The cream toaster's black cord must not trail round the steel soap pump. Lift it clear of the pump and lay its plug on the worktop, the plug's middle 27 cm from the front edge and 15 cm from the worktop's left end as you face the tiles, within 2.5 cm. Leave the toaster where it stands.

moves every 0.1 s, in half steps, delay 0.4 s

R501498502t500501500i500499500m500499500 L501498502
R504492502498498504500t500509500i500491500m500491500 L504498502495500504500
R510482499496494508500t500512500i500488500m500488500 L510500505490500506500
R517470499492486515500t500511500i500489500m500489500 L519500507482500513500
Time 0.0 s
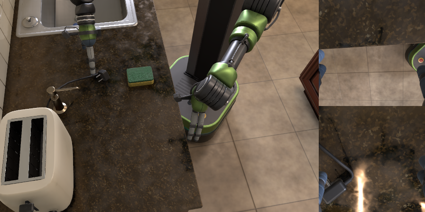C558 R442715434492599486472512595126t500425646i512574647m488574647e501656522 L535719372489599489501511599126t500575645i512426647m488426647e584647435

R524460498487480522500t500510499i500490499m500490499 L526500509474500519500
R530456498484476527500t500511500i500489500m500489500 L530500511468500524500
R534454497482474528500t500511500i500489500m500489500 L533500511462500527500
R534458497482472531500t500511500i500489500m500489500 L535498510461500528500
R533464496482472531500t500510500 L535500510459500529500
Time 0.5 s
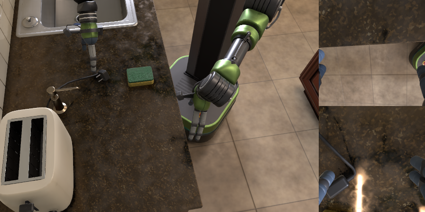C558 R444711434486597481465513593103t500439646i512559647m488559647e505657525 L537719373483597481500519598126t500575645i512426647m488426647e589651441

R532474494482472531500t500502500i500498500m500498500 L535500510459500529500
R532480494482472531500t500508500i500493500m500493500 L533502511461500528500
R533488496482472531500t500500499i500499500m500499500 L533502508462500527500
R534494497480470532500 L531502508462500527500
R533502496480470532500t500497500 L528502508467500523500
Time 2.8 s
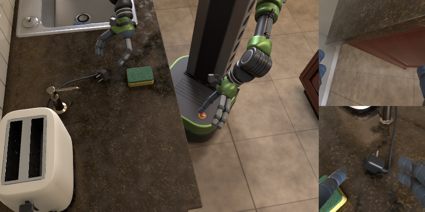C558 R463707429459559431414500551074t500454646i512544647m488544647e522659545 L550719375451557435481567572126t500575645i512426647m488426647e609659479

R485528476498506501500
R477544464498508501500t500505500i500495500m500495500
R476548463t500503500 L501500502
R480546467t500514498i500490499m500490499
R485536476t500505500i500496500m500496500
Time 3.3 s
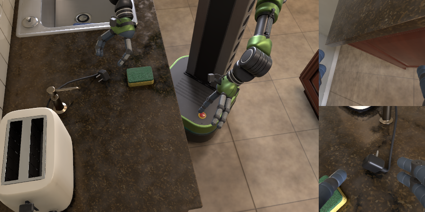C558 R462708428458559431415500552067t500457646i512541647m488541647e521659544 L550719375451557435481567572126t500575645i512426647m488426647e609659479

R492520488t500499500i500501500m500501500
R497508497i500504500m500504500
hold
Ri500501500m500501500
hold
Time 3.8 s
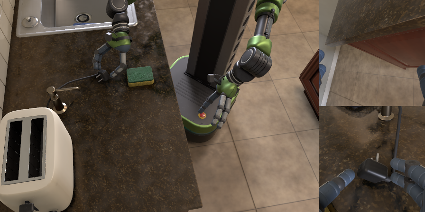C558 R458717421456558432416500554053t500465645i512535647m488535647e515659536 L550719375451557435482566572126t500575645i512426647m488426647e609659479

hold
Rt500505500i500495500m500495500
hold
R501498502t500505500i500495500m500495500
Rt500505500i500495500m500495500
Rt500505500i500495500m500495500
Rt500505500i500495500m500495500
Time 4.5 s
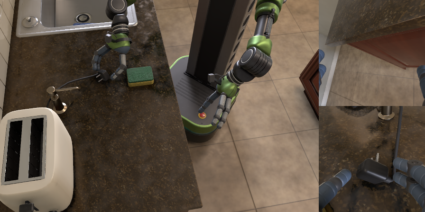C558 R458717421456558432416500554055t500463645i512536647m488536647e515659536 L550719375451557435482566572126t500575645i512426647m488426647e609659479

Rt500505500i500495500m500495500
Rt500499500i500495500m500501500
Rt500499500i500495500
Ri500495500
Ri500495500m500499500
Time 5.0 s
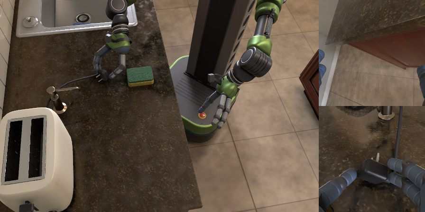C558 R458717421456558432416500554042t500470645i512529647m488530647e515659536 L550719375451557435481566572126t500575645i512426647m488426647e609659479

Ri500495500m500499500
Rt500504499i500498499m500497499
Rt500507499i500497499m500496499
R497488500
R492470499t500507499i500495499m500495500
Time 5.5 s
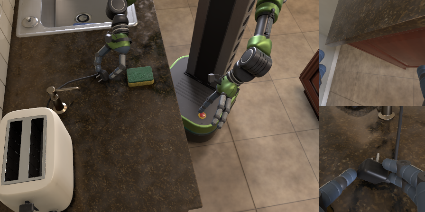C558 R458717421456558432416500554041t500469646i512523647m488531647e515659536 L550719375451557435482566572126t500575645i512426647m488426647e609659479

R480442496502502499500t500507498i500494498m500493499
R468418493i500495499m500491499
R450400487t500508498i500496499m500489498
R433394483501502502500t500508498i500496499
R424394475498504501500t500510498i500496499m500488497
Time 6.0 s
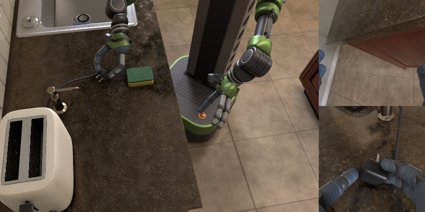C558 R457715421456558432416500554035t500473645i512520646m488531647e515659536 L550719375451557435481566572126t500575645i512426647m488426647e609659479

R425394467498504501500t500511497i500495499m500487497
R436394455498504501500t500511497
R451390442498504501500t500512497i500494499m500485497
R472390432498506501500t500513496i500494498m500485496
R489390422498506501500t500514496i500493498m500484496
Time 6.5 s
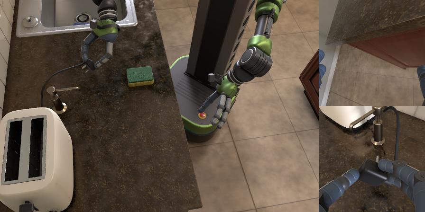C558 R445695417455559433417500556033t500474645i512517645m488530647e510658530 L551719375451557435481566572126t500575645i512426647m488426647e609659479

R508398414498506501500t500515496m500483496
R522410405498506501500
R538430400497508503500
R551452396497508503500i500493497m500482495
R556474402497508503500
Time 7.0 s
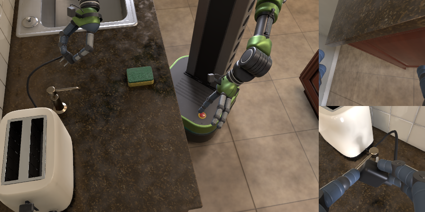C558 R437672403452558434419500559031t500474645i512516646m488530647e501655516 L550719375451557435482567572126t500575645i512426647m488426647e609659479

R555492417497506503500t500509498i500497499m500485497
R543502443498506501500
R525502471i500498500
Rt500510497
R501498502
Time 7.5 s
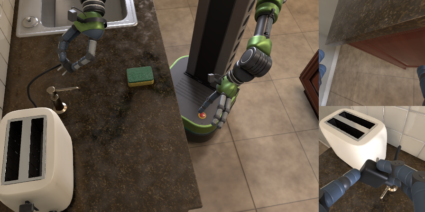C558 R445661382447557437423499564030t500475645i512515645m488530647e500650503 L550719375451557435481566572126t500575645i512426647m488426647e609659480

hold
hold
hold
L501500502
Re497504497 L501504502e500506497
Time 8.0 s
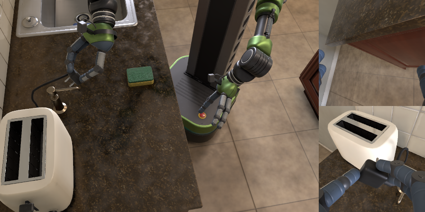C558 R450661376446556438424499565031t500474645i512515646m488530647e500649500 L551719375451557435481566572126t500575645i512426647m488426647e609659480

Re497510497 L500510503e500512497
R500496503e496516495 L500516503e500518497
Re496520493 L500520503e500524497
Re496524493 L501524502e499528498
Re495528491 L501530502e499532498
Re494530490 L501534502e500538497
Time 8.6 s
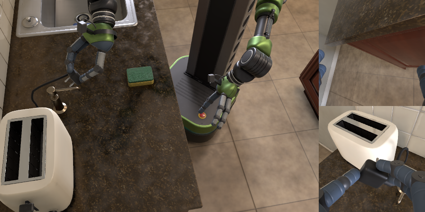C558 R450661376446556438424499565031t500474645i512515646m488530647e500650500 L551720375451557435481566572126t500575645i512426647m488426647e609660480

Re495534488 L500540503e500542497
Re494538487 L500544503e500546497
Re493540485 L500546503e500548497
Re491540484 L501550502e500552497
Re490542482 L501552502e499552496
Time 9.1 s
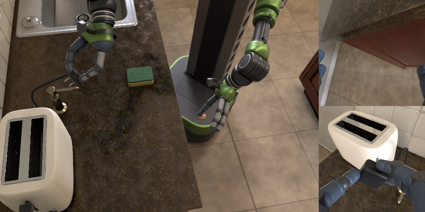C558 R449661376446556438424499565031t500474645i512515646m488530647e500656498 L551726375451557435481566572126t500575645i512426647m488426647e609667480

Re492542481 L501554502e499554496
Re490540479 L501554502e499554496
Re490540479 L500554503e499554496
Re490540479 L500556503e499554496
Re489538478 L500556503e499554496
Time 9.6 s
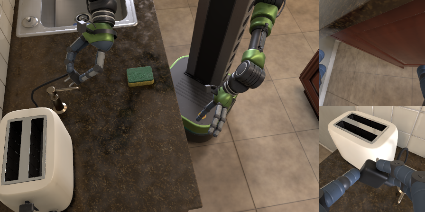C558 R449661377446556438424499565031t500474645i512515646m488530647e498665495 L551737375451557435482566572126t500575645i512426647m488426647e609678480

Ri500500499m500485496e489538478 L501556502e499554496
Re489536478 L501554502e499554496
Re489536478 L501552502e499554496
Re489536478 L501550502e500554497
Re488534476 L500546503e499554498
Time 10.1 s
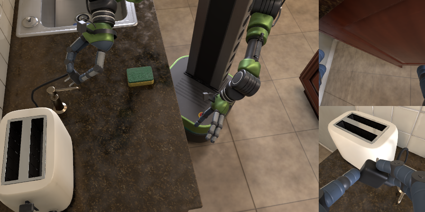C558 R449661376446556438424499565031t500474645i512515646m488530647e496674491 L551749375451557435482566572126t500575645i512426647m488426647e609689479

Re488534476 L500544503e499554498
Re489530478 L500540503e499550498
Re490526479 L501536502e500544497
Re493520485 L501530502e499536496
Re492516488 L501526502e499528496
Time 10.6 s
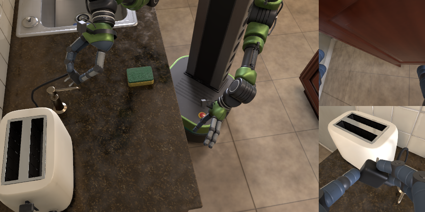C558 R449661376446556438424499565031t500474645i512515645m488530647e494681486 L551760375451557435481566572126t500575645i512426647m488426647e609701480

R500500503e495512491 L501522502e499522496
Re496510493 L498516501e499518496
L498510501e499512496
hold
L501502502
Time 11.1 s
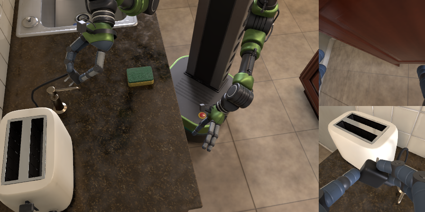C558 R449661376446556438424499565031t500474645i512515645m488530647e493686483 L551767375451557435482566572126t500575645i512426647m488426647e609708480

hold
hold
R503500503
Ri500500501
hold
R506506492
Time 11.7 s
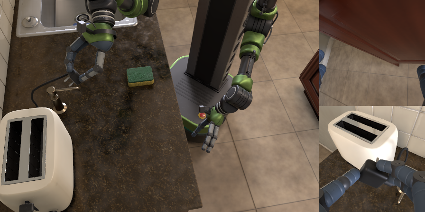C558 R449661377446556438424499565031t500474645i512515645m488530647e492687482 L551769375451557435481566572126t500575645i512426647m488426647e609710480

R516518476t500505499i500503501m500489497
R531536453
R545552433500498497500i500499499
R554564418m500490498
R558570411
R561574409t500507498i500498499
R560574407500500500500t500509497i500497499m500489497
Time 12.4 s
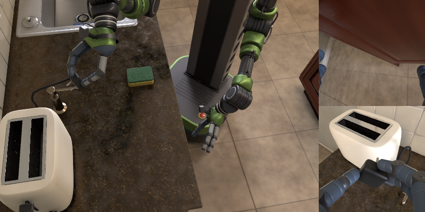C558 R454666370446557438424500565033t500473645i512517646m488529646e495686481 L551769375451557435481566572126t500575645i512426647m488426647e609710480

R560576407t500511497i500496499m500487497
R558580411500498497500t500512497i500495499m500486497
R557586415500498497500t500514496i500495498m500485496
R552592422t500515496i500494498m500483496
R547598431
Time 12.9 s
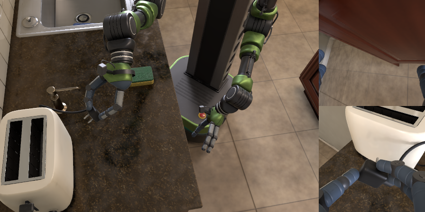C558 R465680352447558438424500565031t500473645i512514645m488529646e502682474 L551769375451557435481566572126t500575645i512426647m488426647e609710480

R539600441
R529594454
R521578469
R514560480
R509542489
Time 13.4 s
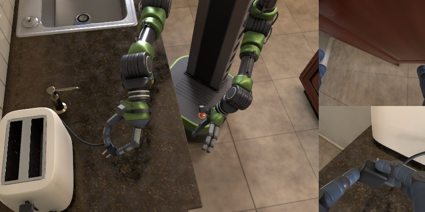C558 R476700334447558438424500565030t500474645i512514645m488529646e506673465 L551769375451557435481566572126t500575645i512426647m488426647e609710480

R506526495
R504514502t500512497i500496498m500484496
Rt500509498i500497499m500486497
hold
hold
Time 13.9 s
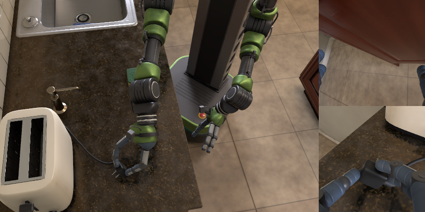C558 R480715328447558438424500565030t500474645i512514645m488529646e507661457 L551769375451557435481566572126t500575645i512426647m488426647e609710480

R500498506t500510497i500498499
Rt500508498m500490498
Rt500503500i500499500m500497500
Rt500499500i500501500m500501500
Rt500498500i500502500m500502500
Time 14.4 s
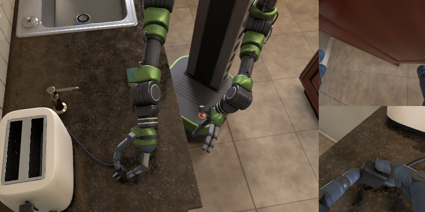C558 R480716327448558438424500565030t500474645i512514645m488529646e507660456 L551769375451557435481566572126t500575645i512426647m488426647e609710480

Rt500497500i500504500m500503500
Rt500496500i500505501m500504500
Rt500489500i500520502m500512500
Rt500483500i500527502m500520500
Ri500524501m500515500
Rm500506500
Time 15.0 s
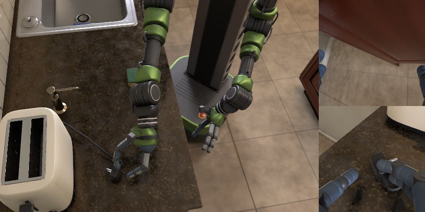C558 R480716327448558438424500565038t500470646i512517645m488533647e507660456 L551769375451557435481566572126t500575645i512426647m488426647e609710480

Rm500497500
hold
R502494506
R506484510
R513472518
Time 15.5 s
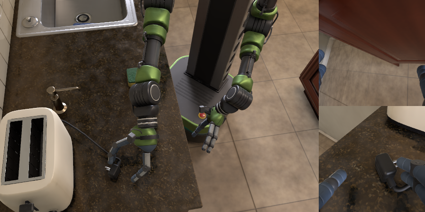C558 R480716327448558438424500565075t500454646i512544647m488549647e507660456 L551769375451557435481566572126t500575645i512426647m488426647e609710480

R519454529500500500500
R525440536
R531430542
R532428544
R527436538
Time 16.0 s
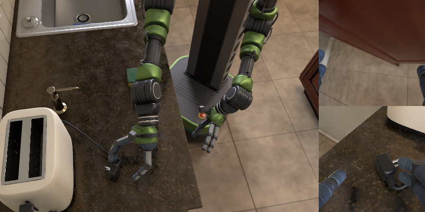C558 R482713329448559438424500564075t500454646i512545647m488546647e508667461 L551769375451557435481566572126t500575645i512426647m488426647e609710480

R522448529
R513468518
R506484510
hold
hold
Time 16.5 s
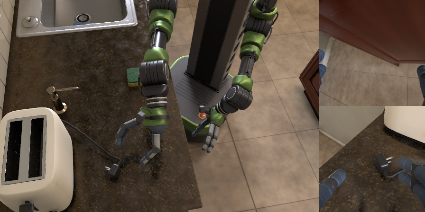C558 R488700337448559438424500564075t500454646i512545647m488546647e511678469 L551769375451557435481566572126t500575645i512426647m488426647e609710480

hold
hold
hold
hold
hold
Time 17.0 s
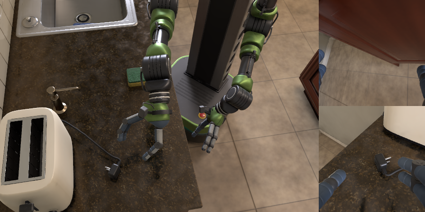C558 R489698338448559438424500565075t500454646i512545647m488546647e512679469 L551769375451557435481566572126t500575645i512426647m488426647e609710480

hold
hold
hold
hold
hold
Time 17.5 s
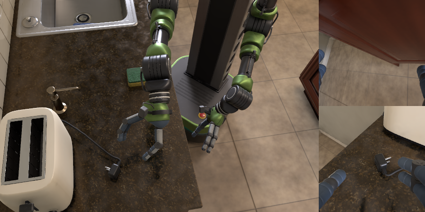C558 R489698338448559438424500565075t500454646i512545647m488546647e512679469 L551769375451557435481566572126t500575645i512426647m488426647e609710480

done
